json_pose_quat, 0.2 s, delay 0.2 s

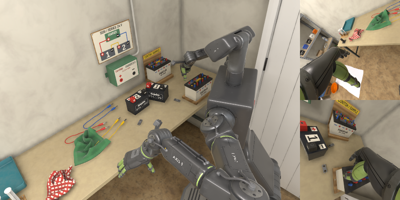R 369 -448 198, 0 0 -100, 52 -85 0, 29, tips 15 16 125, 15 77 126, 6 44 74, -10 40 66, -21 40 59. L 298 399 305, -1 1 -100, -96 -29 1, 96, tips 15 12 123, 21 -106 124, 4 -106 125, -13 -107 122, -28 -104 102. Base. Camera -21 816 1040, 37 -70 -61, -91 -40 -10
{"right": {"position": [0.369, -0.448, 0.198], "rotation": [0.001, -0.963, -0.270, 0.001], "gripper": 0.029, "thumb": [0.015, 0.016, 0.125], "index": [0.015, 0.077, 0.126], "middle": [0.006, 0.044, 0.074], "ring": [-0.010, 0.040, 0.066], "little": [-0.021, 0.040, 0.059]}, "left": {"position": [0.298, 0.399, 0.305], "rotation": [0.000, -0.802, 0.597, 0.006], "gripper": 0.096, "thumb": [0.015, 0.012, 0.123], "index": [0.021, -0.106, 0.124], "middle": [0.004, -0.106, 0.125], "ring": [-0.013, -0.107, 0.122], "little": [-0.028, -0.104, 0.102]}, "base": [0.000, 0.000, 0.000]}

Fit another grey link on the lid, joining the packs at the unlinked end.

{"right": {"position": [0.402, -0.423, 0.196], "rotation": [-0.002, -1.000, -0.010, 0.006], "thumb": [0.016, 0.017, 0.125], "index": [0.015, 0.077, 0.125], "ring": [-0.010, 0.040, 0.065]}}
